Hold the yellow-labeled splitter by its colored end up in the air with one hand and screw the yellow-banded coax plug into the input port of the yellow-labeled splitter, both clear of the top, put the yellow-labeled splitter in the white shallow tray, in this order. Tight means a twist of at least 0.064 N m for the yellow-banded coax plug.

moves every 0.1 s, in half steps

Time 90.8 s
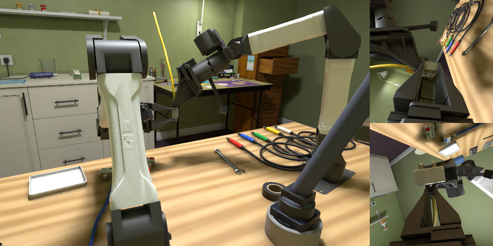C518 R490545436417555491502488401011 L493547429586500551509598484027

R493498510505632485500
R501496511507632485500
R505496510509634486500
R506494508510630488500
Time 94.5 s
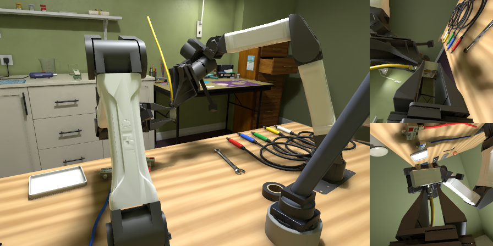C518 R489545436432543440559483421011 L492547430585500553510598484027

R503496490
R503496490494498498500
R501494490499516497500
R501490490502540494500
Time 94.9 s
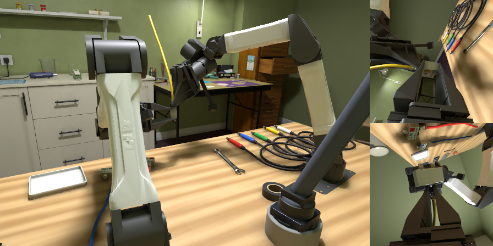C518 R489545436432543440559482421011 L492547430585500553510598484027

R500488492505570491500
R500486494507594485500
R494486498503612484500
R491486503501622484500
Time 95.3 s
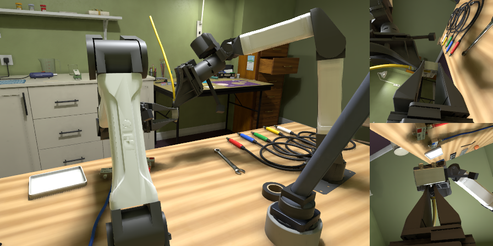C518 R491545435420549467530485406011 L494547429586500550509598484027

R490492505500628481500
R490498505500632479500
R492500506502632482500
R498498506501634484500
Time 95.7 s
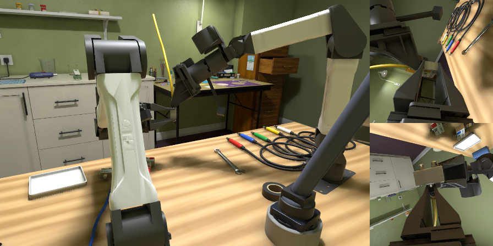C518 R489545436420558516474490404011 L493547429586500551509598484027

R505498506502632486500
R505498504504630489500
R508498502507620492500
R511498499506604494500
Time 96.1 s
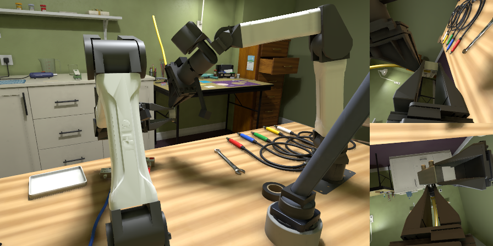C518 R489545438448563557426500433011 L492547429585500552510598484027

R514498496504576499500
hold
hold
R510502488497516503528
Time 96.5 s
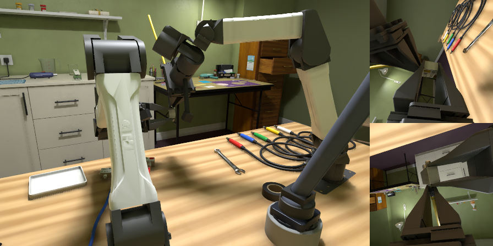C518 R490545438468561572410502457011 L492547430585500553510598484027

hold
hold
hold
R497506495500498500500
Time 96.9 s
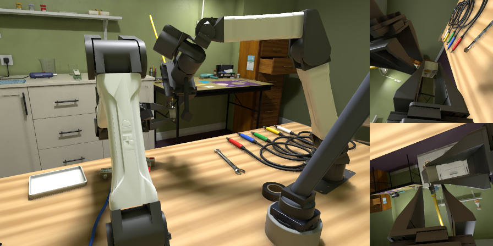C518 R491544438469562572408500461039 L492547431584500554510598484027

R494494498497482503500
R492484500495462509500
R490482497493436515500
R490478491492414518500
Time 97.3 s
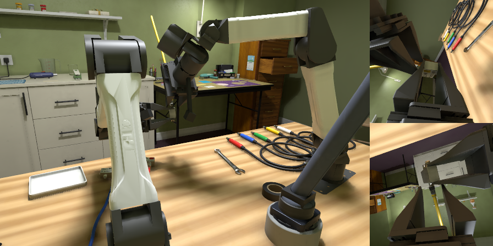C518 R491544438462562569412498453039 L492547431584500554510598484027

R485476489493398521500
R471472487496388526500
R462470482497382530500
R461472477498378533500
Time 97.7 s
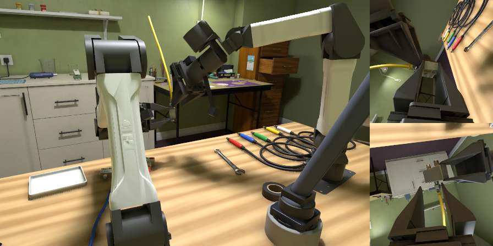C518 R494545440436562545437491423039 L492547431584500555510598484027

R462484473497376530500
R468494469495376528500
R475490467495374528500
R482488463494374527500
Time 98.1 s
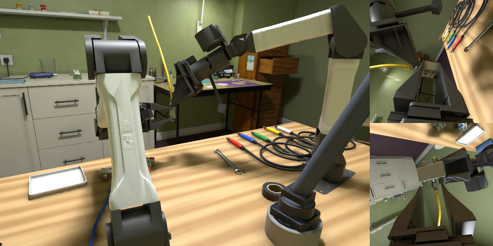C518 R491543440417555506482483403039 L492547431584500555510598484027

R489496463492376527500
R493492462489378528500
R502490461490388526500
R509496459488404524500
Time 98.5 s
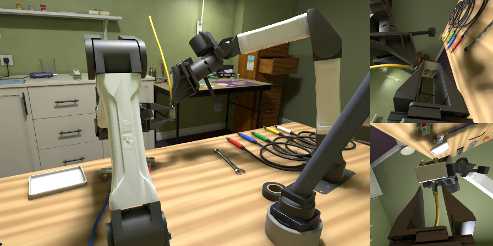C518 R488544440420547463532482407039 L492547431584500555510598484027

R514502461488428517500
R520504464
hold
hold
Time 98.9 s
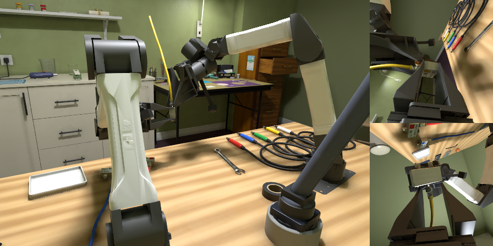C518 R489544436431541441557482420039 L492547431584500555510598484027

R512494487
R516492490497494501471
hold
R514494494
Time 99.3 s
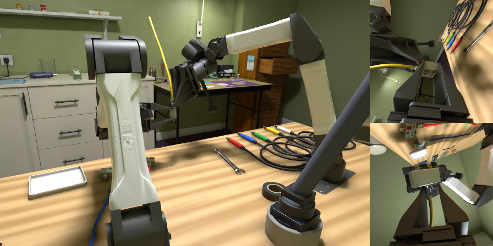C518 R490544436431541440559483421015 L493547430585500553510598484027

hold
R515490486494496498497
hold
R513490485494500498500
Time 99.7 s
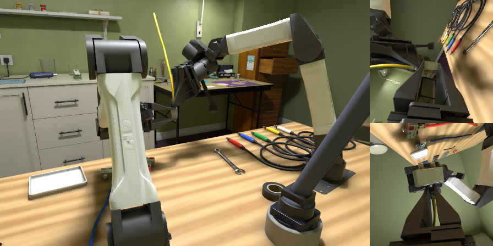C518 R490544436431541440559483421011 L493547430585500552510598484027

R506490489499518497500
R499490491502540494500
R497488495505570491500
R494488498507594485500
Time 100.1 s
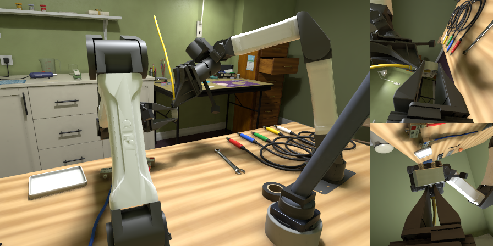C518 R490545436426542448550485415011 L493547429586500552509598484027

R491486501505612485500
R490486505503622484500
R491492508502628482500
R491500508502630480500
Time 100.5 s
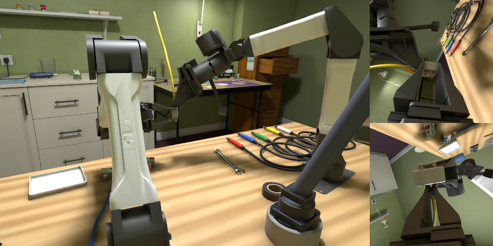C518 R490545436415552492502488401011 L493547429586500551509598485027

R495500509503630482500
R501500509505632483500
R506498508507632483500
R508498507509630486500
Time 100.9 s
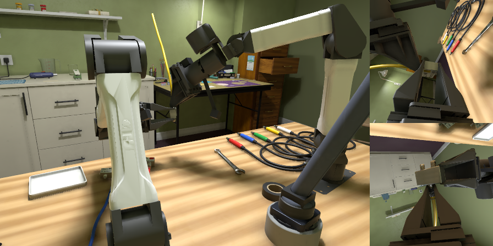C518 R489545437431559541447496415011 L492547429586500551509598484027

R511498506511618491500
R516498503511602493500
R519498500507574498500
R518500497504548501500
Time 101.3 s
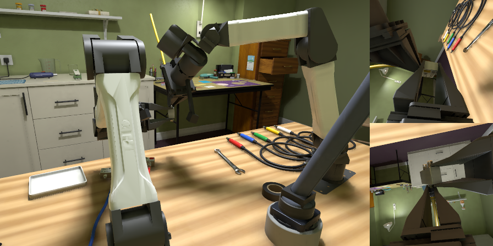C518 R489545439462559571414506450011 L491547430585500553510598484027

hold
R514502494499516502528
hold
hold
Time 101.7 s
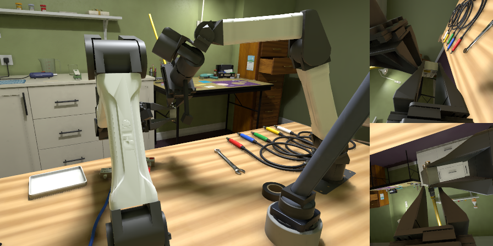C518 R491544438469559575409504459036 L492547430584500554510598484027

hold
R497500495500498500500
R495490496496482505500
R492480498494462511500
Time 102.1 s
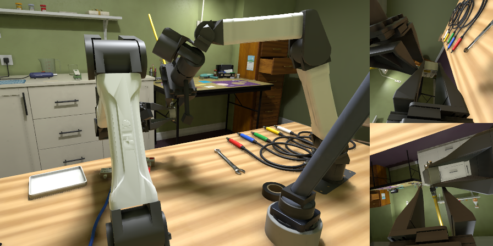C518 R491544439469558575409504459039 L492547430584500554510598484027

R490476497491436516500
R490474491488414517500
R481472488490398520500
R469472486492388525500
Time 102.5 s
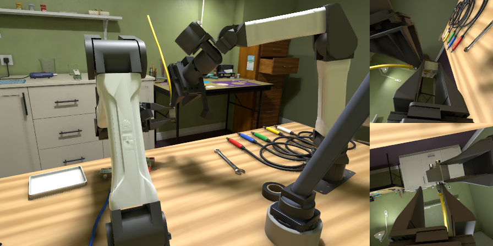C518 R494544440447562558425497434039 L492547431584500555510598484027

R462472480494382527500
R462474475493378529500
R456474472495376530500
R457476470495374530500
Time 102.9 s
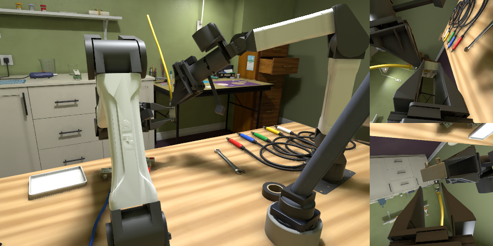C518 R492544441422558523463487408039 L492547431584500555510598484027

R470482463492374527500
R484494457489374522500
R492504458488374519500
R501504456488378519500
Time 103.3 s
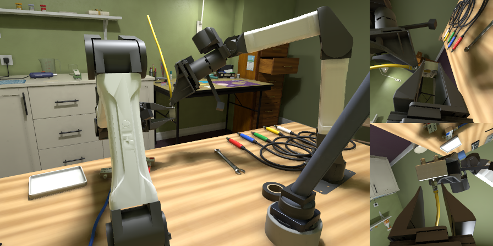C518 R488543441417551479514483402039 L492547431584500555510598484027

R509504457486388519500
R515504459486404519500
R519504460487428515500
R522504465
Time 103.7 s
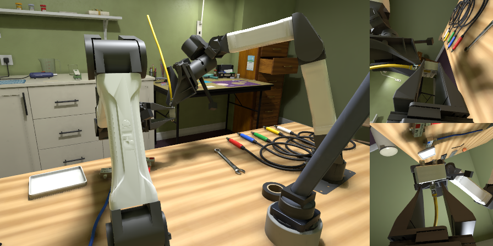C518 R488544438429544446552482417039 L492547431584500555510598484027

hold
hold
R506496489495490503471
hold
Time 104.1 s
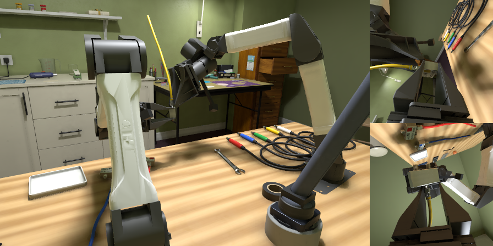C518 R490544436432543440559483421019 L492547430585500553510598484027

hold
R503496490
R503496490494496498497
hold
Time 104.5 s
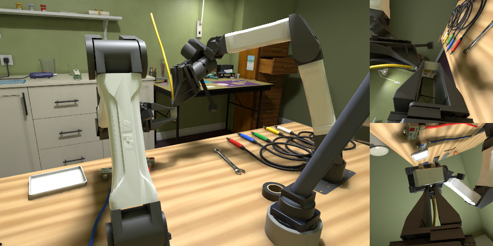C518 R490545436432543440559483421011 L493547430585500553510598484027

R503496490494500498500
R501492490499516497500
R499490491502540494500
R500488494507570492500
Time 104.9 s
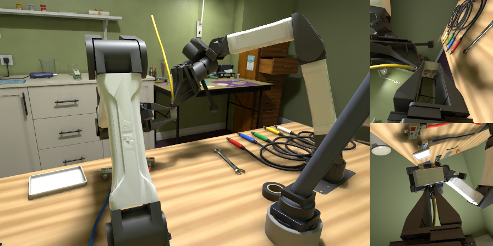C518 R490545436429543445554483417011 L493547430585500553510598484027

R499486496509596486500
R496486501507612485500
R492486506503624484500
R491492510502628482500
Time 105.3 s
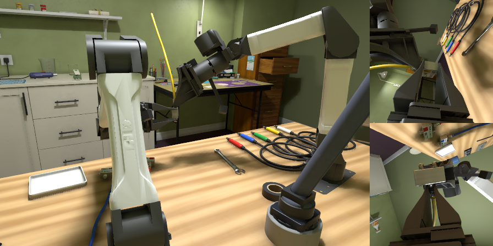C518 R491545436416553485510488401011 L493547429586500550509598484027

R493498510502630480500
R496500511505632483500
R503498511507634485500
R507498511509634486500
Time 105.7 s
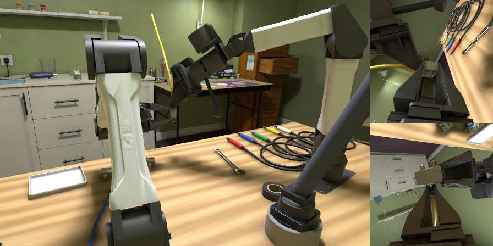C518 R490545437428560534454495411011 L492547429586500551509598484027

R510498509511632487500
R510498507511620491500
R515498505510604495500
R518500502507576498500
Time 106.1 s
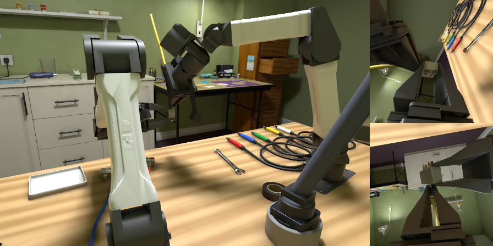C518 R489545438460561568416505446011 L492547430585500553510598484027

hold
R518502495501528503500
R516502495499516502528
hold
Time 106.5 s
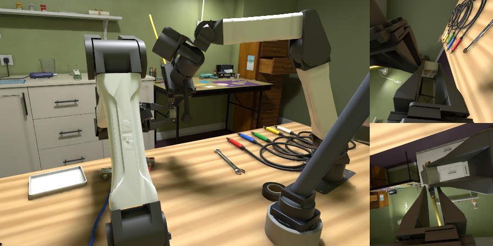C518 R490545438469560574409504459032 L492547430584500554510598484027

R508502496
hold
R499500496500498500500
R497488495497482503500
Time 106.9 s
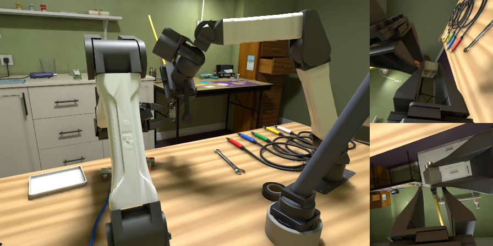C518 R491545438470559575408504460039 L492547430584500554510598484027

R495478496493462508500
R495474496491436514500
R492474491488414517500
R483472488489398522500
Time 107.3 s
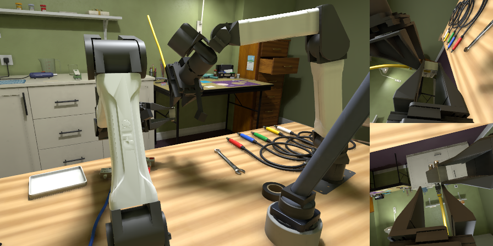C518 R495545439454562564419500442039 L492547431584500555510598484027

R469472486492388525500
R460472481494382527500
R458474474495378530500
R456474472495376530500
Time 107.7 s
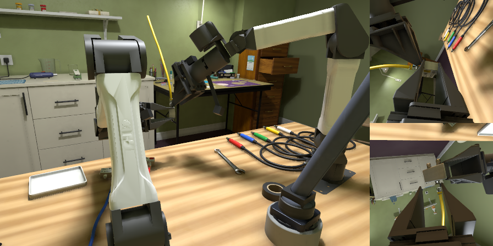C518 R493544441427561533452490413039 L492547431584500555510598484027

R460476468495374530500
R471482466492374527500
R485494460489374522500
R492504460487374521500
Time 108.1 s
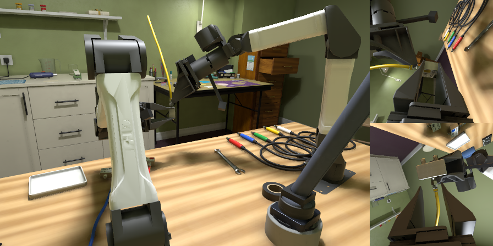C518 R489543441416553490501484401039 L492547431584500555510598484027

R501506456485378520500
R509506457485388520500
R516506457486404519500
R519504460487428515500
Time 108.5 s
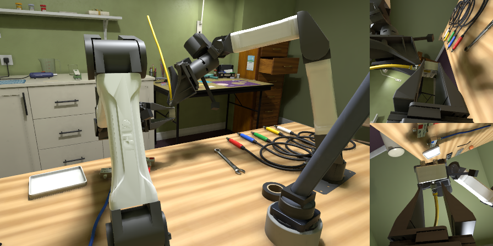C518 R488544439426546451546482413039 L492547431584500555510598484027

hold
hold
hold
R503498484495488503500
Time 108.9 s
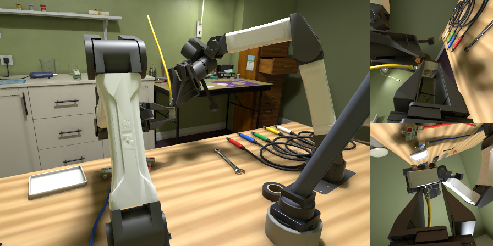C518 R490544436433543440559481421039 L492547431584500555510598484027

R498500487497490501471
R495500490
hold
hold
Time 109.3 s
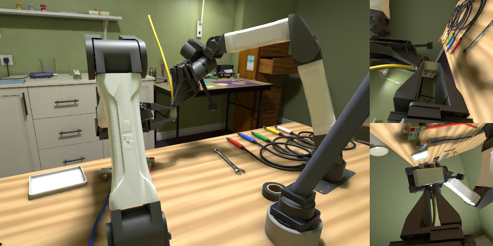C518 R490544436433543440560483422012 L492547430585500553509598484027

R501496484494494498497
hold
R501496484494498498500
R500492487497516497500
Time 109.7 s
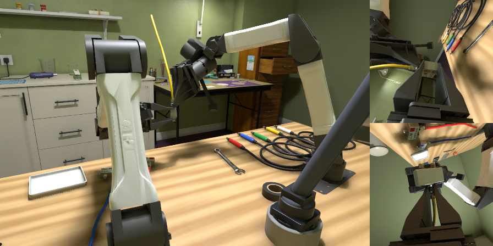C518 R490544436433543440560483422012 L492547430585500553509598484027

R501490490501540496500
R500488494504570493500
R500484494506596487500
R494484498505614485500
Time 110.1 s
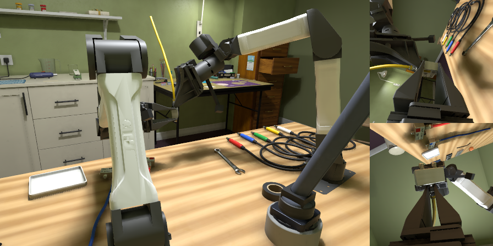C518 R491545436421548461536486408012 L493547429586500551509598484027

R489484503502624486500
R487492507503628484500
R489498509502630482500
R491500508503632484500
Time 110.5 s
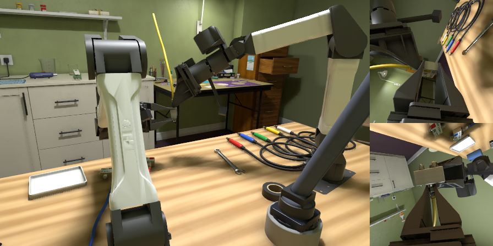C518 R490545436418557510481491402012 L492547429586500551509598484027

R500498508505632485500
R504498508506634487500
R506496508510632488500
R508496507511620493500
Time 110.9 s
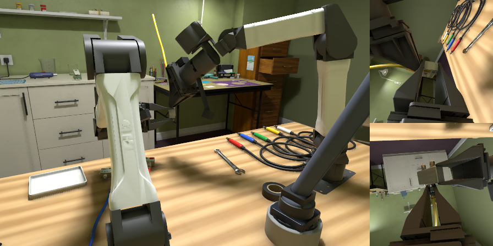C518 R489545437443561555431500428012 L492547429585500552509598484027

R513496504510604495500
R515498500506576500500
R516498497
hold
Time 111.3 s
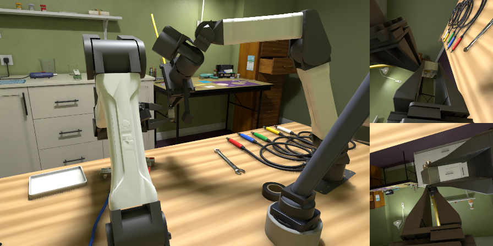C518 R489544438467560573410504456011 L492547430584500554509598485027

R513500493501514503528
hold
hold
hold
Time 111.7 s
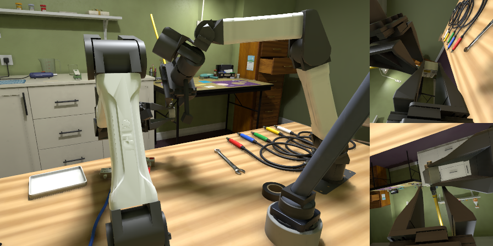C518 R491544438470559575408503460039 L492547430584500554510598484027

R499500496497498501500
R497490497496484505500
R495478496493462510500
R493476496491436516500
